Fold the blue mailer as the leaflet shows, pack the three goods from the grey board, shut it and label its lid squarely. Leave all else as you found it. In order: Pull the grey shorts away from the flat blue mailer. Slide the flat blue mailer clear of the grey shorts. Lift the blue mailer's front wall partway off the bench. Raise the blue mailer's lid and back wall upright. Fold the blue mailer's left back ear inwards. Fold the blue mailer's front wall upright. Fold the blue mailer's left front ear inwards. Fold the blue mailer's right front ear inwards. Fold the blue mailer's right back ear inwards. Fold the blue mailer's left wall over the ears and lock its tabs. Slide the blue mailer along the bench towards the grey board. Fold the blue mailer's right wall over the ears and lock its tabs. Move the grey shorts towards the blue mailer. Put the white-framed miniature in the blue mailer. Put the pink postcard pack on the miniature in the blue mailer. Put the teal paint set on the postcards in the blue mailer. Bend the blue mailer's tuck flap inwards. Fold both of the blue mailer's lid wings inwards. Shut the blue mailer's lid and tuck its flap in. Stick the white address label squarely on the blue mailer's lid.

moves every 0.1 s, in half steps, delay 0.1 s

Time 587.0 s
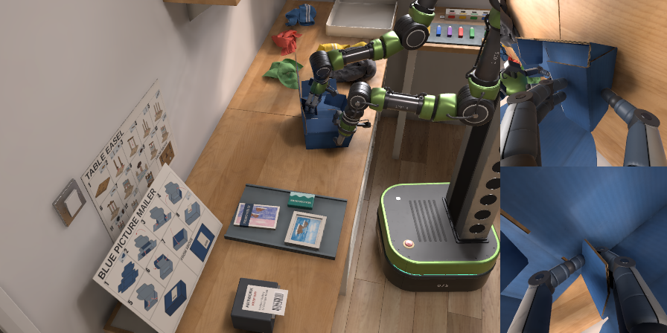C543 R537791636469594482450468419000t500495642i512508647m488507646e628714642 L555775584482575563482560422050t500535645i512468646m488467646e650719536

hold
Li500500502
Rt500513494i500485493m500487494
R505518497500496498500t500504498i500495498m500496498 L499512504504502501500
R504514499500492498500t500499500i500501500m500501500 L499510504510504500500i500500502
R506510499502488499500t500498500i500502500m500502500 L499508504i500500502
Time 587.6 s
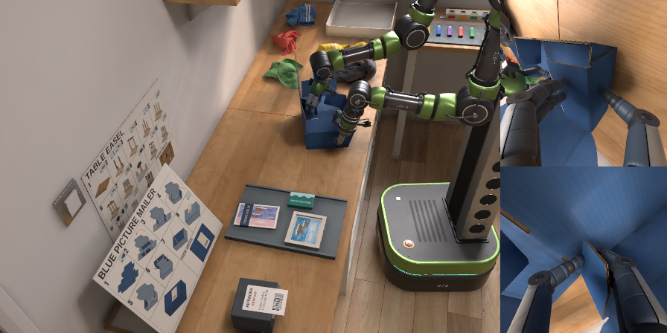C543 R537791636469594482451468419000t500494642i512509647m488508646e628714642 L555775584482575563482561423050t500535645i512467646m488467646e650719536

R506506501504488499500t500497500i500503500m500503500
R506500501504488501500t500496501i500504501m500504500
R507496504504486501500t500483503i500515500m500512500 L502504500500500500500
R509486506503484503500t500478504i500516500
R512474511505482503500t500476504i500510500 Li500504500
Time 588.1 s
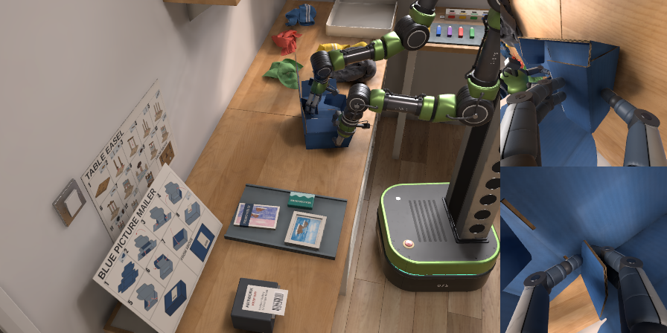C543 R537791637471594482457470415013t500487642i512518647m488517646e630715642 L554775585483573566481564425052t500535645i512465648m488467646e650719536

R516458518506480501500t500480503i500502500m500504501
R521440524508474502500t500490502 Li500505500
R524426527507472504500t500504500
R526422527509470504500t500509500 Li500505499
R526422535509472504500
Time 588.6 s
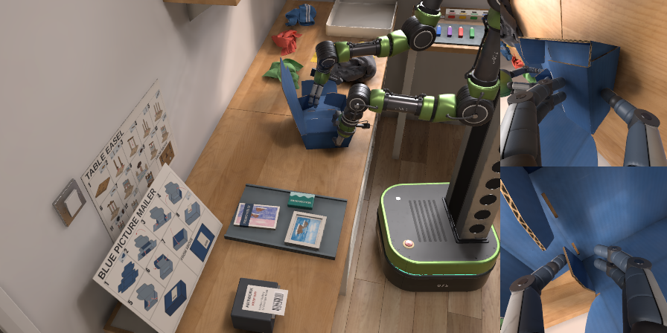C543 R541780640472594481472473408037t500469646i512524647m488523647e636717644 L554775585483573567481564425051t500535645i512466648m488467646e650719536

R524428545508476502500t500505500 Li500505499
R521440573506484501500
R516452595
R513470581502496500500
hold
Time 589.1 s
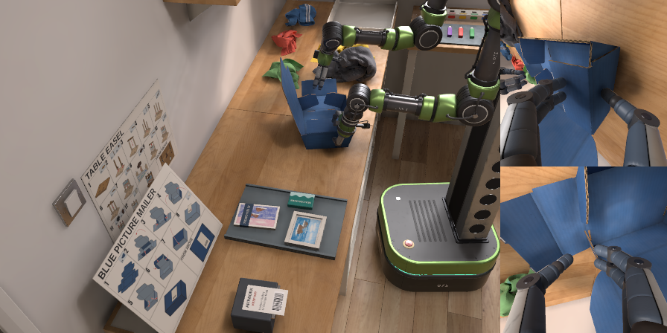C543 R545767653473595482485477404030t500476646i512523647m488523647e643718646 L555775585483573566481564425051t500535645i512467647m488467646e650719536

hold
hold
hold
Li500505499
Li500505499
hold
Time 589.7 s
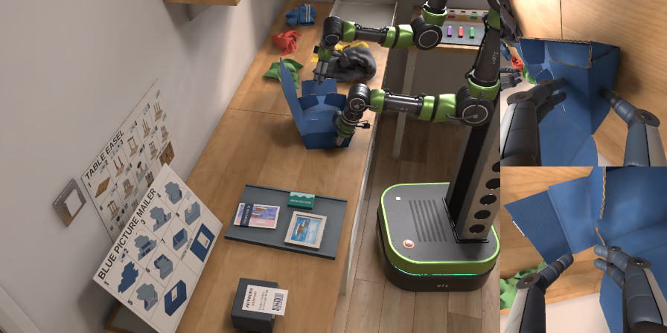C543 R546766657473595482485477404030t500476646i512523647m488523647e644718646 L555775585482573566481564425051t500535645i512467647m488467646e650719536

R504498501
hold
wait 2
R515478499478534513500t500496500i500503500m500504500
R525460500459570525500t500488500i500511500m500512500
R533448502443600529500t500480500i500519500m500520500
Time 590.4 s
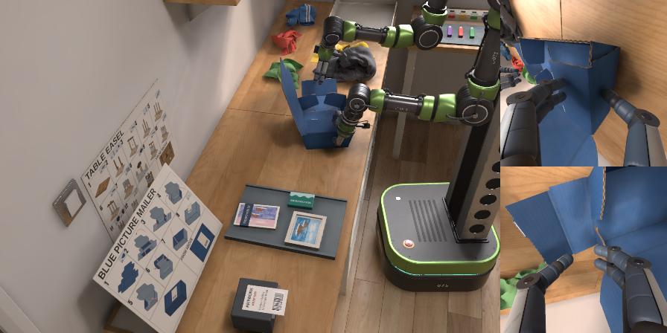C543 R546766657472594481483475405031t500475646i512524647m488523647e645718647 L554775585483573566481564425051t500535645i512466646m488467646e650719536

R533452500439612528500t500476500i500525500m500525500
R527460500439616522500t500476499i500525499m500525499 Li500506499
R523470498440618516500i500517499
R519476498442620508500
R515482498444620501500t500497500
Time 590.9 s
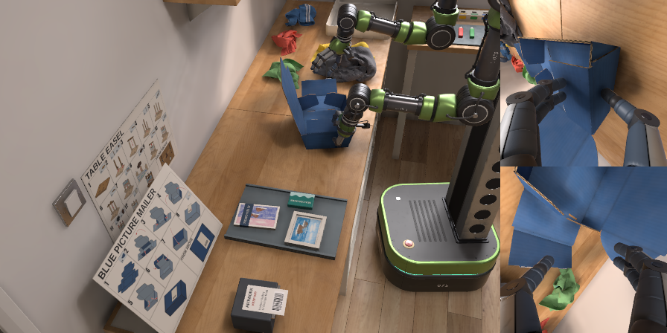C543 R551756657438576481435437457094t500444646i512555647m488555647e657719646 L555775585482573566481564425051t500535645i512467646m488467646e650719536

R513486499446618495500m500501500 Li500506500
R509492498447618489500
R507498498447616483500
R502502499446616476500
R500508500445616472500
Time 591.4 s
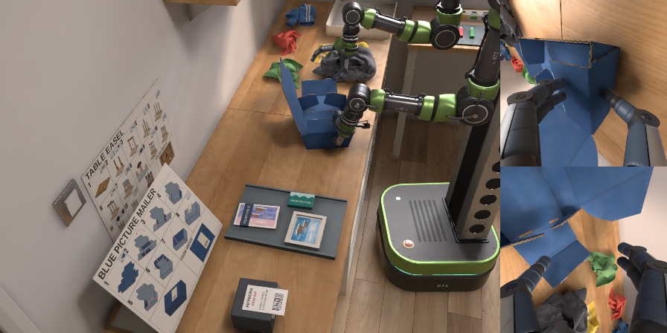C543 R553754657435576508433439541100t500441646i512557646m488558646e660719646 L555775585482573566481564425051t500535645i512467647m488467646e650719536

R498512501445616466500
R496518501444614461500
R491522502441612457500
R489528503440610452500 Li500506499
R488534505439608448500
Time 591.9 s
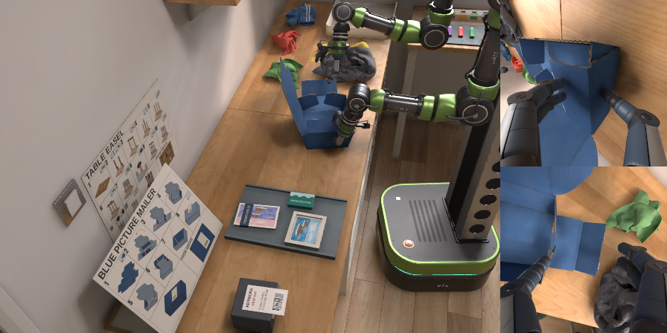C543 R553756658463591517476473593100t500441646i512558646m488558646e650719648 L555775585482573566481564425051t500535645i512467647m488467646e650719536

R486540507435604445500
R486546507434602442500
R484550508430598440500 L502502499
R484556508429594437500
R482562508425590436500
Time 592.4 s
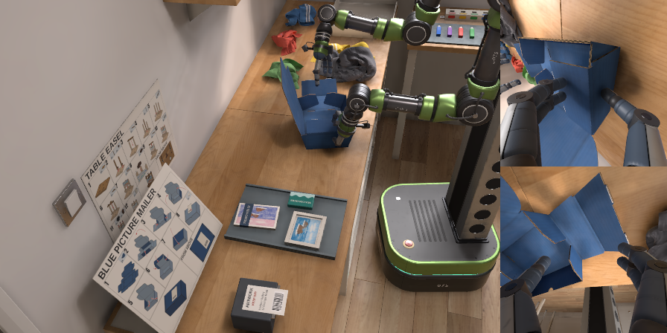C543 R550766658506598480553514584100t500441646i512558646m488558646e637717654 L555775585483573566481564425051t500535645i512467647m488467646e650719536

R481566510425586438500
R482566508430574443500 Lt500499500
R484564508438564450500 Li500505499
R486554505450550461500
R493536502469532474500
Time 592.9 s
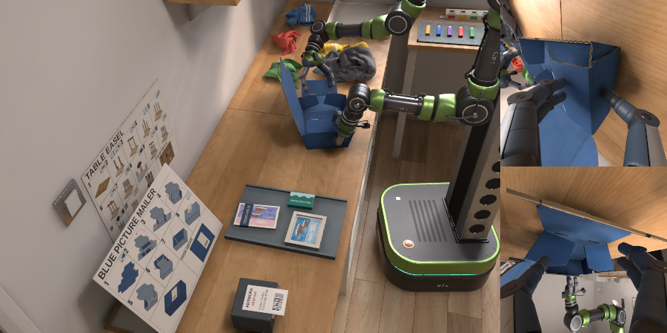C543 R546778659516567428594512532100t500441646i512558646m488558646e624711665 L555775585482573566481563425050t500535645i512467647m488467646e650719536

R498516500484516488500
hold
hold
R502500499
Lt500499500
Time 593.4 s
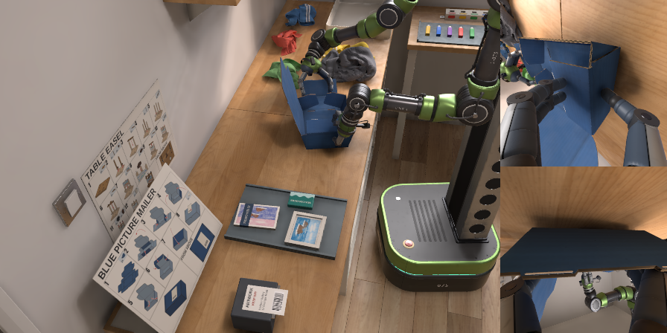C543 R545782659512554417598504517100t500441646i512558646m488558646e618707670 L555775585482573566481563425050t500534645i512467646m488467646e650719536

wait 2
Rt500495500i500505500m500505500
Rt500481496i500519496m500519496
Rt500469490i500532490m500529491
Rt500465483i500533486m500536483
Ri500527486m500527486
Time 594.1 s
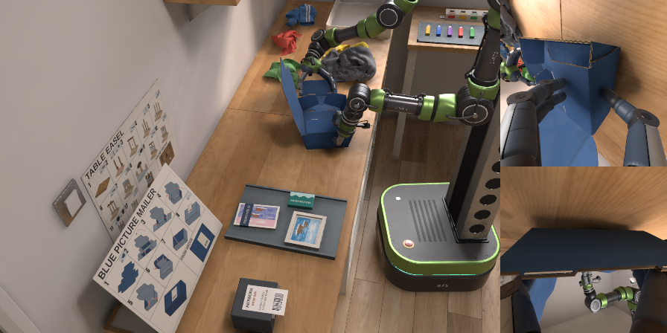C543 R545783659512554417598504517126t500423642i512575643m488575643e618707670 L555775585482573566481563425050t500534645i512467646m488467646e650719536

Rt500486490i500515490m500516490
hold
Ri500502498
R503500497 Lt500498500
R503516470
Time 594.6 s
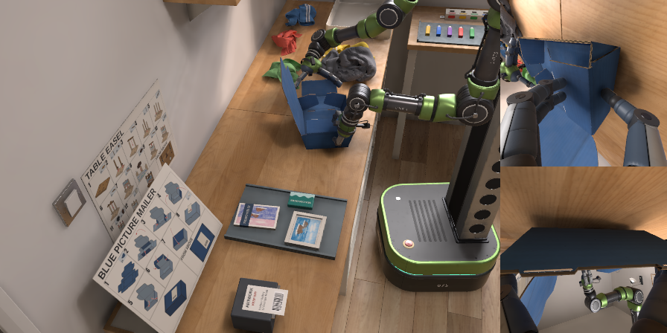C543 R545783659512554417598504517126t500397627i512602629m488602629e618707670 L555775585482573566481563425050t500534645i512467646m488467646e650719536

R506536435500498500500
R507540415 Lt500499500
R505528415
R510508434 Li500505500
R517494455502502500500
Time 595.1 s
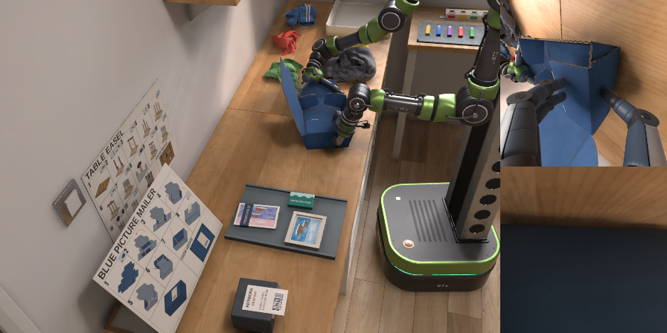C543 R545788647513554417598504518126t500397627i512602629m488602629e619708666 L555775585482573566481563425050t500534646i512467646m488467646e650719536

R526490469500506500500 Li500504500
R531488475498510500500
R526490471496522499500
R516490467496532499500 Lt500498500
R512492468498530500500
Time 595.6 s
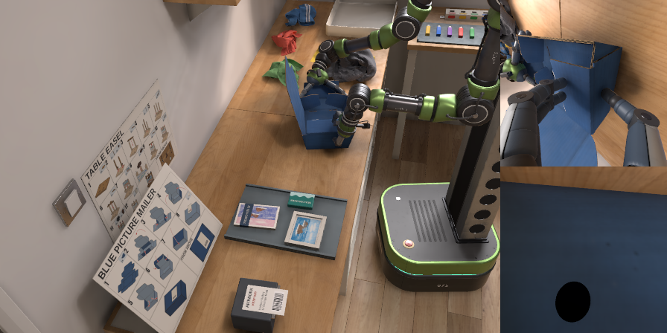C543 R549786641507556417599504511126t500397627i512602629m488602629e630714659 L555775585483573566481563425050t500535646i512468647m488467646e650719536

Li500503499
hold
Li500502500
Rm500498501 Lt500497500
Rm500498502
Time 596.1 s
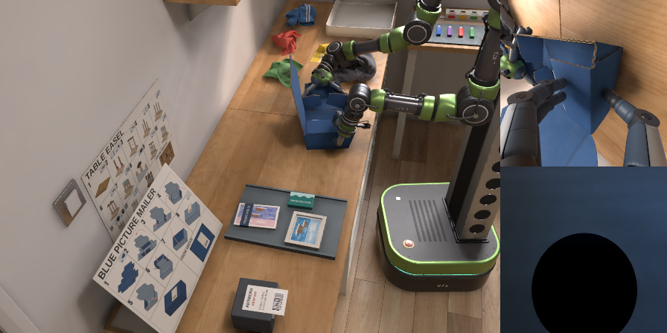C543 R550786638498555417600503500126t500397627i512602629m488604627e640717654 L555775585482573566481563425050t500535646i512468646m488467646e650719536

Ri500492505m500499501 Li500501500
R499496498i500487508
R496494499i500487508 Lt500496499
R496492501500502500500t500502502i500501500m500497503
R495490503t500505504i500503499m500495504
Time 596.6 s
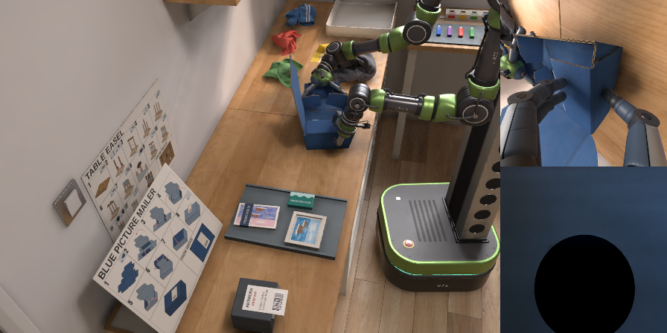C543 R549785638498555416600503500126t500397627i512592635m488604627e639717654 L555775585482573566481563425050t500535645i512468646m488467646e650719536

R495490503i500501500m500494505 Li500501500
R495490503i500498501 Lt500497500
R495492505499502498500t500501501m500494505 Li500501500
R495492505t500501501
R495492505t500502502i500499500 Li500501500
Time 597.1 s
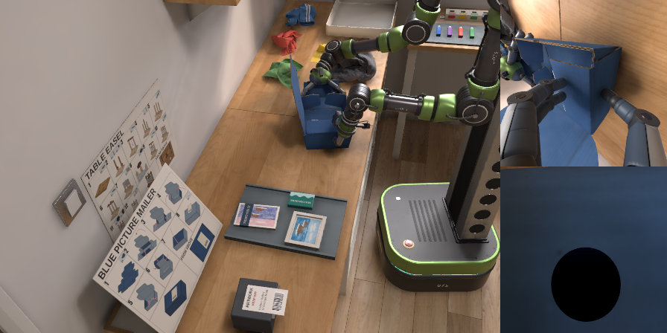C543 R548784639498555416600503499126t500401630i512593635m488601630e639717654 L555775585482573566481563425050t500534645i512467647m488467646e650719536

R495492503 Li500501500
Rt500502501 Lt500497500
Li500501500
Rt500501501m500496503
R500498500t500502501i500498501m500495503
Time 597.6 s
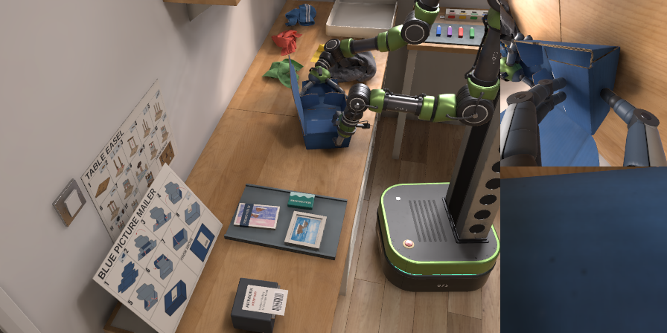C543 R547783640498554416600503499126t500403631i512593635m488600630e638717655 L555776585482573566481563425050t500534645i512467647m488467646e650719536

Lt500498500
Rt500502501
Rt500503502i500497502m500495503
Rt500504502
Ri500497502
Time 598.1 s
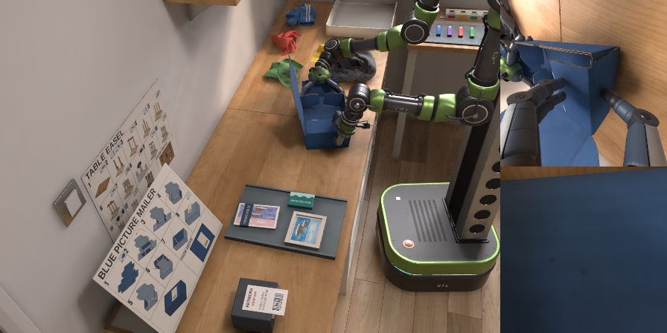C543 R547783640498554416600502499126t500405632i512591636m488597632e638717655 L555775585482573566481563425050t500534646i512467647m488467646e650719536

R501498496500504500500t500504503i500496502m500496503 Lt500498500
Rt500504503i500495503m500495503
hold
R501498496 Lt500498500
hold
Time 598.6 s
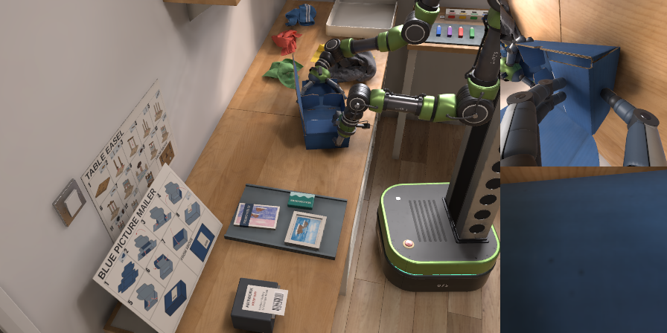C543 R547783640497554416600503498126t500408634i512589637m488595633e638717655 L555775585482573566481563425050t500534646i512467647m488467646e650719536

R499498494 Lt500498500
Ri500495503
hold
Rt500502501
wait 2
Rm500497502 L503508503485496501500t500499500m500505500
L505514503471492501500i500501500
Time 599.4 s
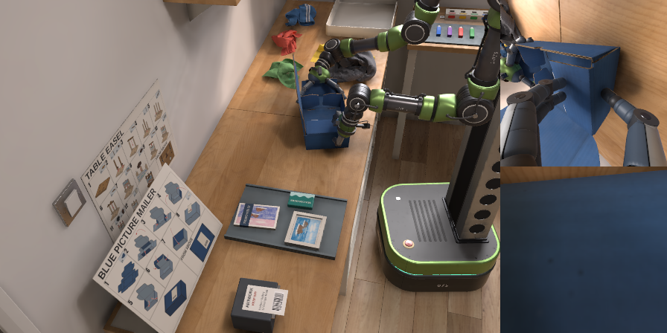C543 R547783640497555416600503498126t500408634i512589637m488595633e638717655 L554775585482573566481563425050t500534646i512467647m488467646e650719536

L507516504459490500500i500501500m500505500
Ri500495503 L508516502459490500500i500501500m500505500
Ri500494503m500497502 L506516501465490500500i500501500m500505500
Rt500502502 L504516499473492502500i500501500m500505500
L504514499481494502500i500500501m500505500
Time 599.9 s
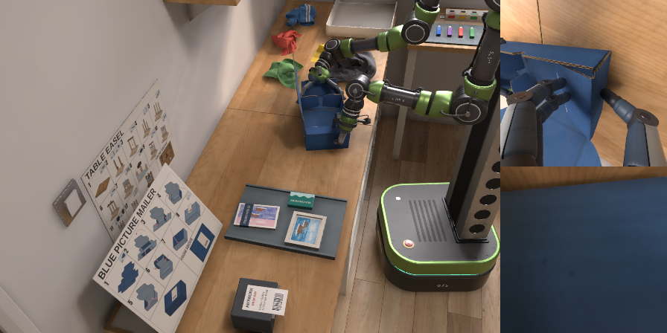C543 R547783640497554416600503498126t500408634i512587638m488593634e638717654 L555779585478587544486542410046t500534646i512467647m488474646e648719537

R502498499t500503502 L503514497485498501500t500494499i500504500m500503500
Rm500495503 L503512495490498500500i500504499m500503499
Ri500497502 L501512494490498500500t500493499i500505499m500503499
Rm500495503 L503510495492498500500i500505499m500505499
Rt500502501i500497502 L503508495492498500500
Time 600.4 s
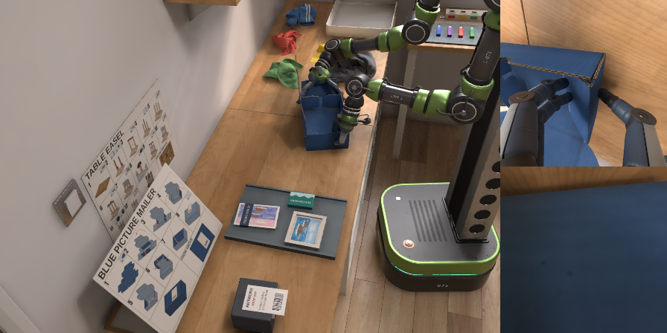C543 R547783640496554416600502497126t500410636i512585639m488590636e639717654 L555781584477591535488533406037t500528645i512471646m488477646e646719539

L503506497493498504500t500497499i500504499m500505499
Ri500497502m500497502 L500504498493498511500t500496500i500503500m500505500
L500504500493498513500i500503500
Rm500497502 L499504498494498515500t500496500i500503500
Rt500502501 L497506495t500494499i500505500m500506499
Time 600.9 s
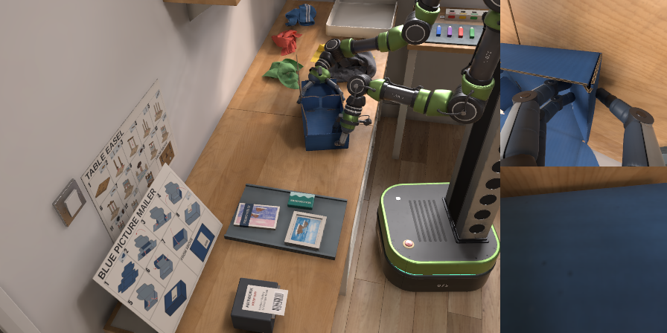C543 R547783640497554416600502497126t500411636i512584640m488588637e639717654 L555782583472591529488527404030t500526645i512475646m488481646e646719539

Rm500497502 L498510491t500493498i500505499m500507498
Rm500497502 L500512492t500493498i500506499m500508498
L500514492t500493499i500506499m500508498
Rm500496502 L501514494t500494499i500506499m500509498
L501516494t500494499i500506499m500510497
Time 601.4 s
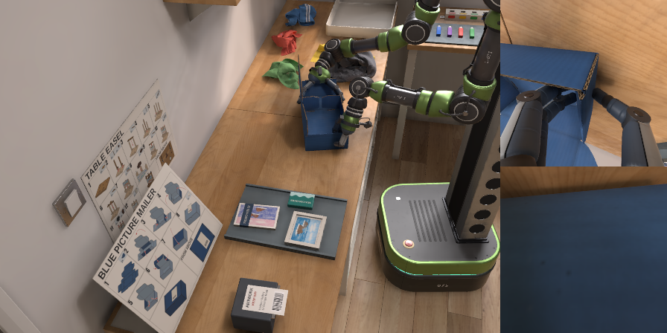C543 R547783640497554416600502497126t500411636i512584641m488587638e639717654 L555784582468590528487526404020t500520644i512480645m488484646e648719538

Lt500493498i500507498m500512496
Lt500492498i500508498m500512496
Lt500492498m500512496
Ri500499500 L502510499t500492498i500508498m500513496
hold
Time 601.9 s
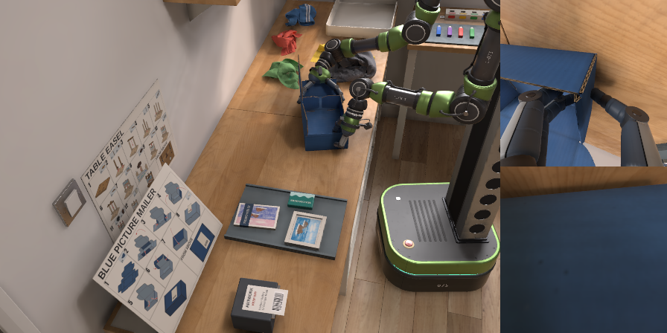C543 R547783640496554416600502497126t500411636i512583641m488586639e638717654 L555785582468590528487526404016t500517643i512482645m488486645e648719538

Lt500491497i500508497m500514495
Rt500502502
Rt500502501m500498501 Lt500490497i500509497m500515495
R499502496t500501500i500500501m500499500
R498506491501500502500t500499499i500501499m500501499 Lt500489497i500510497m500516494
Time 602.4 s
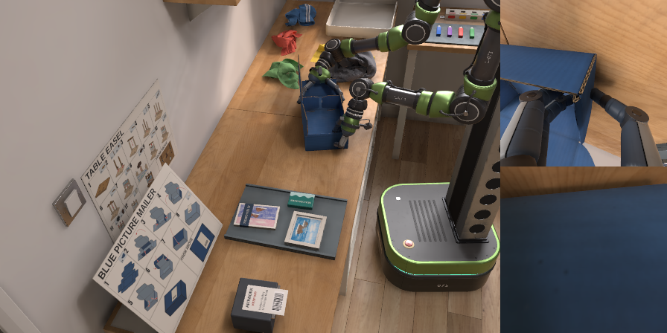C543 R547783640496554416600502497126t500411636i512583640m488587638e639717654 L555785582468590528487526404014t500517643i512484645m488487645e648719538

R496508491t500497498i500502498m500502498 Lt500488496m500516493
R496508493501498502500t500495497i500504497m500504497
R496502501t500493496i500508495m500507496 Lt500487495i500511495m500517492
R497494520500498502500t500490493i500517489m500513492
R501478556500498502500i500514491
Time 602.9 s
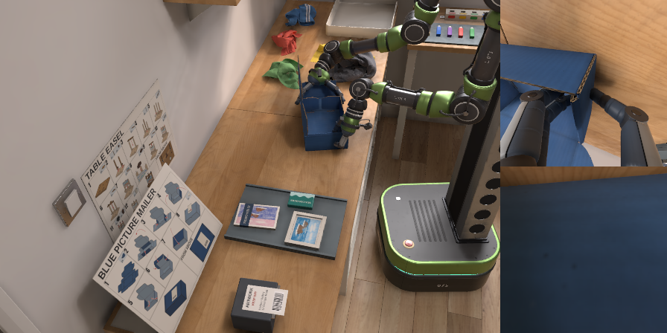C543 R546784639497555416600504498126t500404632i512591636m488593634e637717655 L555785582468590528487525404013t500516642i512484645m488487645e648719538

R503468579500496502500
R504472567t500497498i500503498m500503498
R503484538t500497498
hold
hold
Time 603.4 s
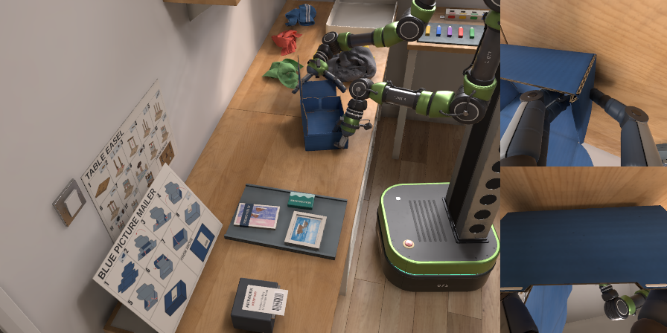C543 R546780650497554416600505500126t500397627i512602629m488602629e635716659 L555785582468590528487525404012t500515642i512485644m488488645e648719538

hold
Rt500501500 Li500511496m500518492
Rt500505504i500495504m500495504
Rt500514511i500485511m500485511
Rt500522515i500477515m500477515
Rt500522514i500477514m500477514
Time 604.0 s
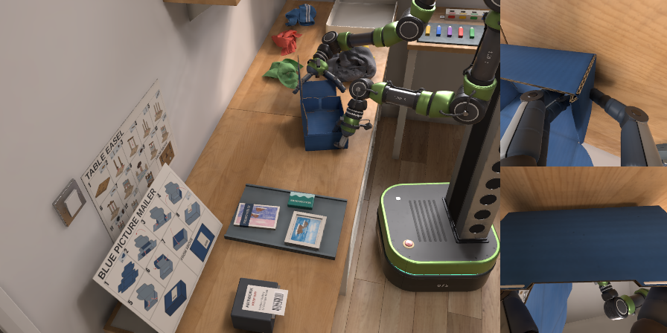C543 R547780650498554416600504500126t500402631i512597633m488597633e635715659 L555785582468590528487525404012t500515642i512485644m488488645e648719538

hold
hold
Lt500489497i500511495
hold
R507492496507496504500t500507500i500494500m500494500
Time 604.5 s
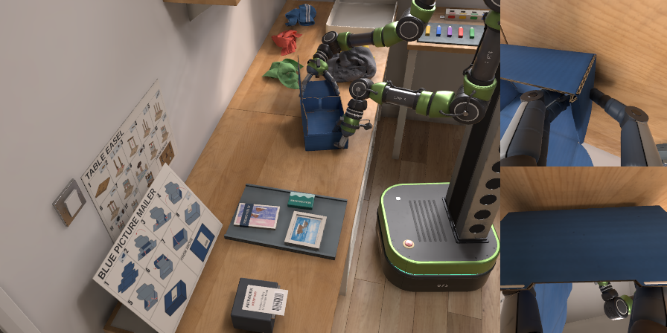C543 R546780650498554416600504500126t500424645i512574647m488574647e635715659 L555785582468590528487525404012t500515642i512485644m488488645e648719538

R531468485526482519500t500513500i500488500m500488500
R555444470548466532500t500512500i500489500m500489500
R572424458565450547500t500511500i500490500m500489500
R580416450576438558500t500512500i500489500m500489500
R577418447581430563500t500512500i500489500m500489500
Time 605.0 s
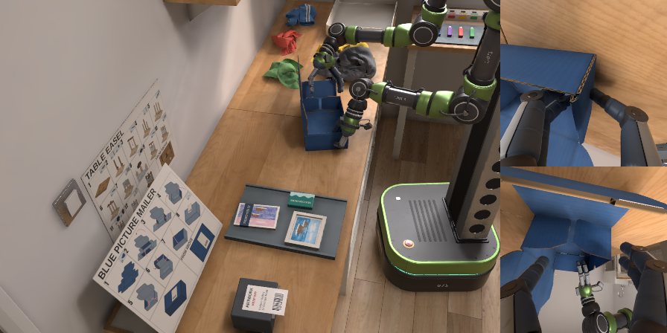C543 R555772646500575433596519522102t500440646i512559647m488559647e646718652 L555785582468590528487525404012t500516642i512485644m488488645e648719538

R573422446582426568500t500511500i500490500m500489500
R565428446582424568500t500511500i500489500m500489500
R560434447580420569500t500512500i500489500m500489500
R554440447578418569500t500512500i500489500m500489500 Lm500519491
R548446448574416568500t500512500i500489500m500489500
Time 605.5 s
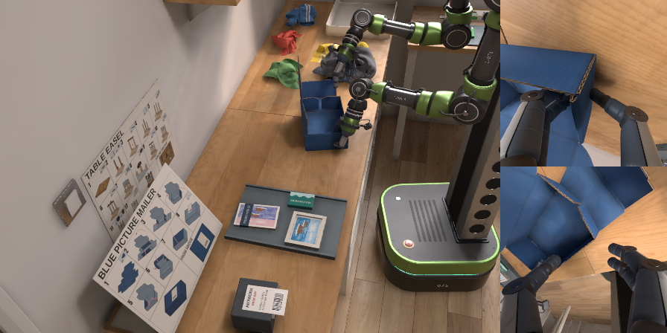C543 R568758637480596482555526579067t500459646i512543647m488542647e670719643 L555785582468590528487525404012t500515642i512485644m488488645e648719538

R540452448572414567500t500512500i500488500m500488500
R533460450572412565500t500512500i500488500m500488500
R524466452570412567500t500513500i500487500m500487500
R517472455569410564500t500506500i500487500m500488500
R509478455567408564500t500506500i500494500m500494500
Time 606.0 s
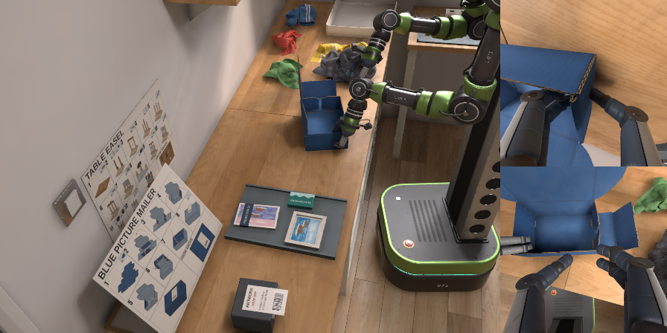C543 R574749627440580506493488599031t500477646i512525647m488524647e690714648 L555785582468590528487525404012t500515642i512485644m488488645e648719538

R502486457567404564500t500503499i500498499m500498499
R492492457565404561500t500508498i500495498m500495498
R485496459565402561500t500501500i500498500m500498500
R477502459564404559500
R468506461562404557500
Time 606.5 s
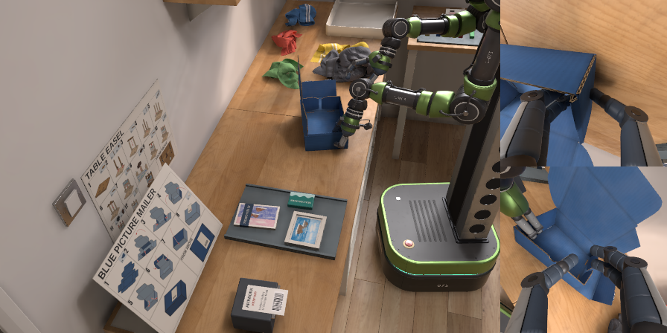C543 R572745618413547485454435561018t500483645i512518646m488518646e697710653 L555785582468590528487525404012t500515642i512485644m488488645e648719538

R460510461561402552500 Lt500490498i500512495
R454514462562402550500
R446518462562400550500
R437524462564398551500
R427528461564396549500
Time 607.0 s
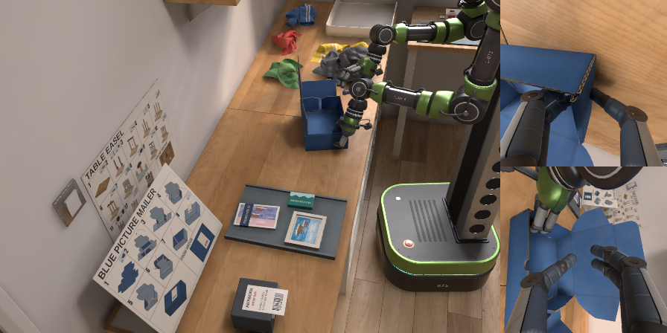C543 R563748610424531443465406494020t500481646i512519647m488518647e687715649 L555785582468590528487525404012t500516643i512485644m488488645e648719538

R419534459567394547500
R405542458567394545500
R395548458566396541500
R415540469552420531500
R449522481
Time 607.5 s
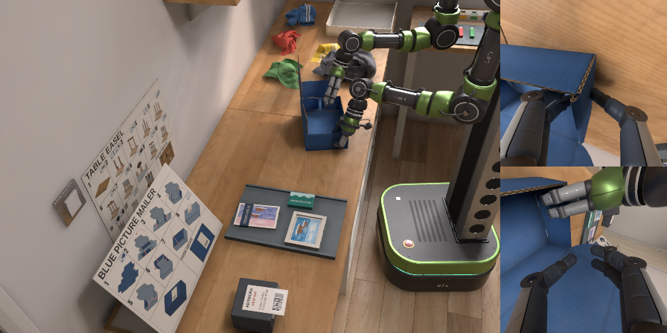C543 R546756601466546418520418446020t500481646i512518647m488518647e658719646 L555785582468590528487525404012t500516643i512485644m488488645e648719538

hold
hold
R502498500
hold
R495506486498498501500
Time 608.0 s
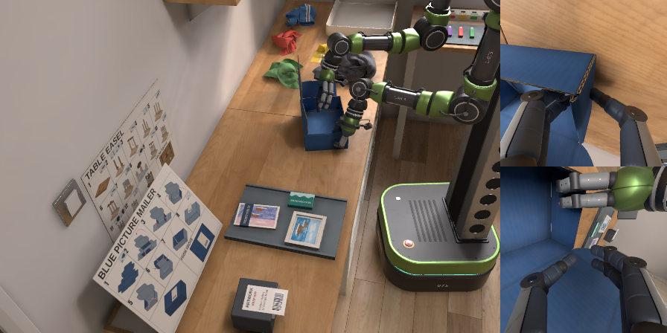C543 R542758599475552419531425442020t500481646i512518647m488518647e647719645 L555785582468590528487525404012t500515643i512485644m488488645e648719538

R485518451495496503500
R477530416491494502500 Li500512494m500520490
R472538396487494503500 L502508500
R475540403487496503500 L500510498
R483544436 L499514498
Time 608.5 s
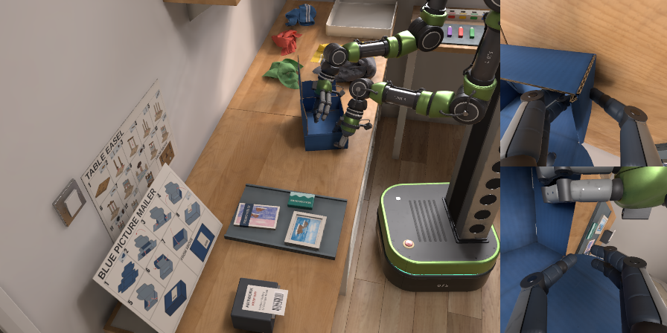C543 R538763587477548415534423447020t500481646i512518647m488518647e643718643 L555785582468590528487525404011t500515643i512486644m488488645e648719538

R493542469 L497518497
R499540494
R500532502
R499530504
R501532504t500496501
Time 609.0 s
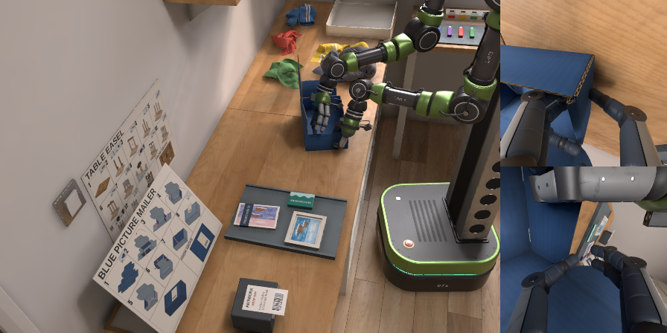C543 R536770581476545414536421450016t500485644i512518647m488518647e638717641 L555786581468590528487525404008t500514642i512487643m488490644e647719538

R503536503t500493502
R507538504t500488504 Lt500492498i500508497m500516492
R509542504t500484506
R511542505t500479507 Lt500490498i500507498m500517493
R512540503t500474508
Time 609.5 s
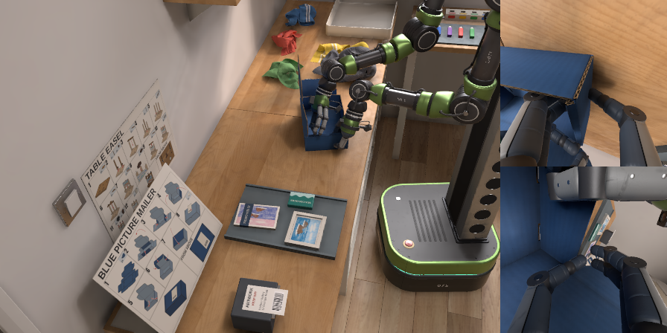C543 R535773582475544414537422450005t500497639i512518647m488518647e637717641 L555787581468590528487525404005t500514642i512491642m488493643e647719538

Rt500469510
Rt500465510 Lt500488496
Rt500494501i500497499 Lt500486496i500508497m500516492
Rt500507498m500499500
Rt500515496i500495498m500496499
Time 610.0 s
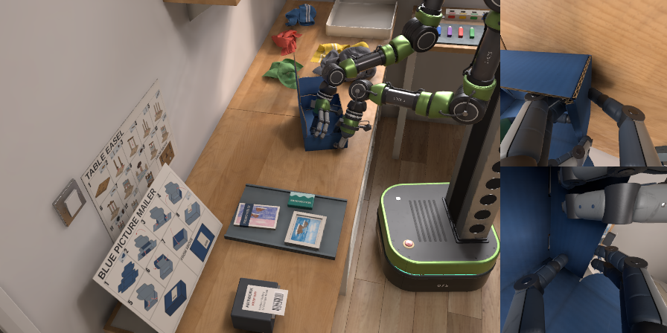C543 R536778582477545414535421449033t500469648i512520647m488518647e637717641 L554787581468590528487525404004t500513643i512491643m488493644e647719538

Rt500518494i500491497m500492497 Lt500488496i500510496m500519491
Rt500521492i500487495m500488495
R500502498t500514495i500488496m500492497
R502506499t500509497i500490496m500495498
R502508499t500507499i500491497m500496499
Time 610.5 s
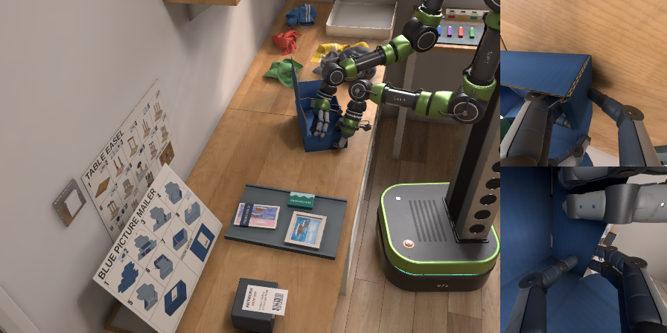C543 R536778582476546414535422449016t500483643i512519647m488513645e637717641 L554786581468590528487525404004t500513644i512490644m488492644e647719538

R502512499t500505499
R503512497
R503512497t500502499i500491497m500495498
Rt500501500i500492497m500496498
Rt500500501i500491497m500495498
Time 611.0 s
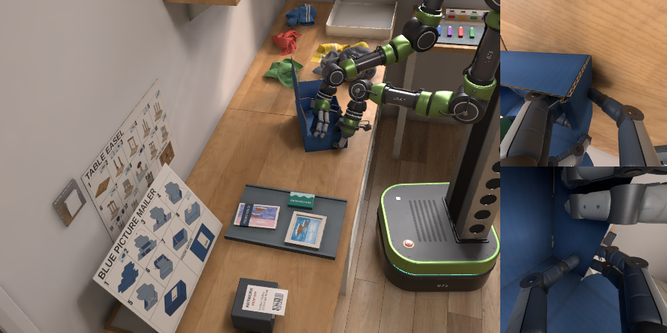C543 R536779583476545414536422449016t500485643i512521647m488515646e637717641 L554786581468590528487525404004t500513644i512490644m488492644e647719538

Ri500490497
Rt500501501i500488497m500493498
Rt500502500i500488496 L500508500t500492497i500508497m500514493
R503514497 L500504498t500498499i500502499m500504498
R503518495t500501500i500490497 L501498496t500501500i500499500m500499500
R503522495t500500501 L499494496t500501500i500498500m500499500
R505522495t500499501i500488496m500494498 L499490494t500501500
